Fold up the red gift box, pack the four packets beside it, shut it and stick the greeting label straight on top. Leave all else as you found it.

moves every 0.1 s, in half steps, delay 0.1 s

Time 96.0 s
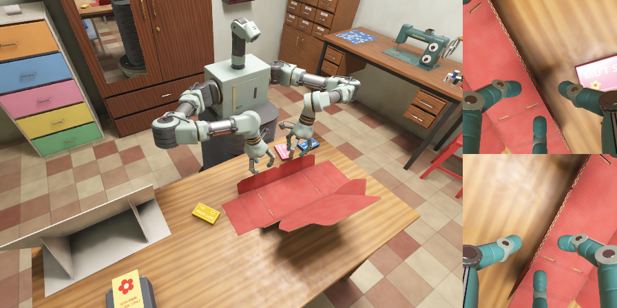C546 R535692420526597502542490410050t500467647i528516647m471517646e452632404 L574691440483597481454509588050t500533647i528483647m471484647e635646497

hold
hold
R502516500t500505500i496497500m504497500 L502516500t500495500i495503500m504502500
R503536495 L503536495
R506556488t500505500i496497500m504497500 L506556490t500495500i495503500m504503500
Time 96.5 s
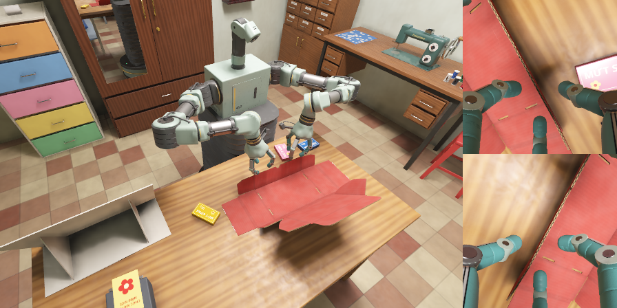C546 R536692420526596502542490410048t500468647i527516647m472517646e452633404 L574692439483597480454510588048t500532647i528484647m472484647e635646497

R507562484500498500500t500505500i495498500m504498500 L507560486t500495500i495503500m504503500
R507558484t500505500i495498500m504498500 L507558486t500495500i495503500m504503500
R507548486t500505500i495498500m504498500 L505548487t500495500i495503500m505502500
R504530493t500505500i496497500m504498500 L504532493t500495500i495503500m505502500
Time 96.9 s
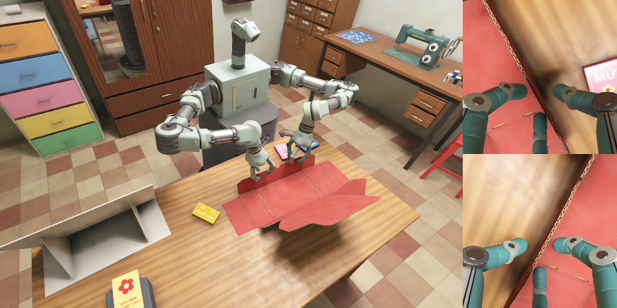C546 R537702417526597502543491410035t500475647i522513647m477513646e453638403 L575701437483597481454509588035t500525647i521488647m477487647e635652497

Rt500505500i496497500m504498500 L501514498t500495500i495503500m505502500
Rt500505500i496497500m504498500 Lt500495500i495503500m504503500
Rt500505500i495497500m504497500 Lt500495500i495503500m504503500
Rt500505500i495497500m504497500 Lt500495500i495503500m505503500
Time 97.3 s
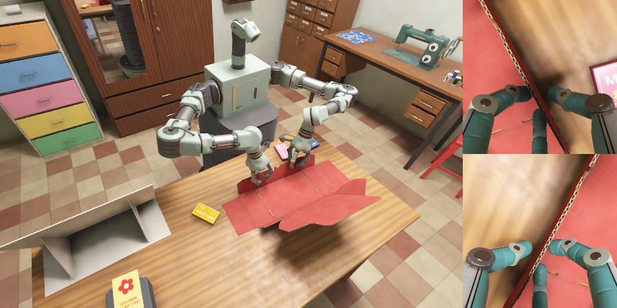C546 R538706416526597502543490410024t500481647i517510647m481511647e454641402 L576706436483597481454509588022t500519647i516491647m482490647e635655497

Rt500505500i495497500m504497500 Lt500495500i495503500m505503500
Rt500505500i495497500m504498500 Lt500495500i495503500m505503500
Rt500505500i495497500m505498500 Lt500495500i494503499m505503499
Rt500501500i495497500m505498500 Lt500495500i494503499m505503499
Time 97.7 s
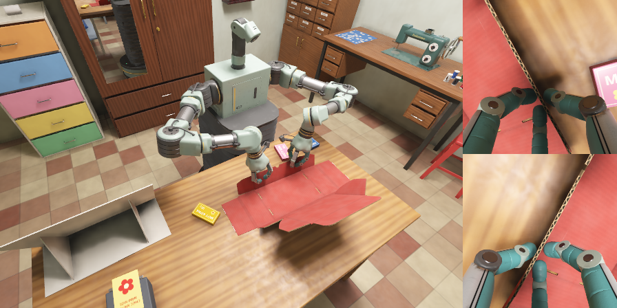C546 R538706416526597502543490410012t500487647i511506647m486508647e454641402 L576706436483597481454509588010t500513647i510494647m487493647e635655497

Ri495497500m505497500 Lt500500499i499501499m505503499
Ri499500499m505497500 Lt500501499
Rm505496499 Lm505504499
Rm505496499
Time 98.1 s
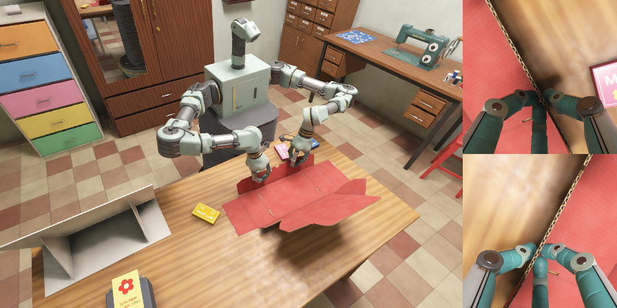C546 R538706416526597502543490410006t500487647i507505648m491506647e454641402 L576706436483597481454509588005t500513647i507495647m492494647e635655497

R501498504t500505498i495497498m504497497 L501498504500498500500t500498499i499501499m501502499
R511498512500498500500t500509496i490494495m508494494 L509498514500496500500t500494498i493504497m506504496
R525498519500496500500t500513494i485491492m512492491 L520498526500494500500t500490495i488506493m510507492
R539498528500492500500t500512493i486492491m513491491 L532498540500492500500t500489494i487508491m513509491
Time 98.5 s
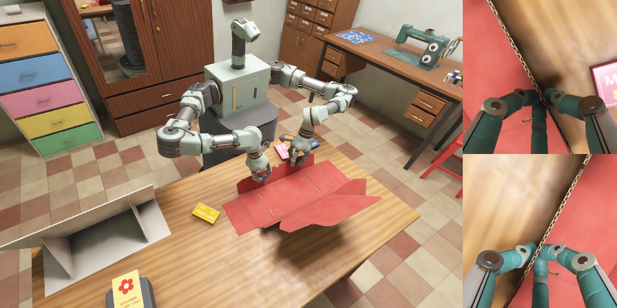C546 R538706416526597502543490410003t500488647i506504646m493505647e454641402 L576706436483597480453509588004t500513647i507496646m493495647e635655497

R547498534500490500500 L538498549500490500500e530512549
R545498533500490500500 L538498547500490500500t500490495i488507492
R537498528500492500500 L532498542500492500500
R523500519t500511495 L520498526
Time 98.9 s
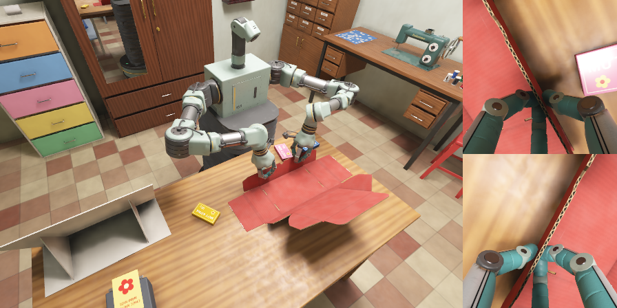C546 R544706421526597504547491412000t500489646i505503646m494504646e462640401 L581706443484597479448510585000t500511646i506496645m495496646e640656505

hold
hold
hold
Rt500509496i490494494m509494494 Lt500493496i491506494m509506494
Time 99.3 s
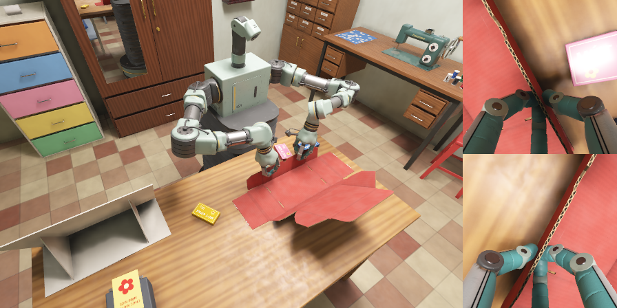C546 R547706424526597504549490413000t500489647i505503646m494504646e466640401 L584706446485597479447510584000t500511646i506496645m495496646e642656508

Rt500503499i497498498m503498498 Lt500497499i497502498m503502498
Rt500499500i501500500m499500500 Lt500501500i501500500m499500500
Rt500498500i502501500m498501500 Lt500502500i502499500m498499500
Rt500497500i503502500m497502500 Lt500503500i503498500m497498500
Rt500496500i504502500m497502500 Lt500504500i503498500m496498500
Rt500488499i512507500m489506500 Lt500512500i512493500m488494500
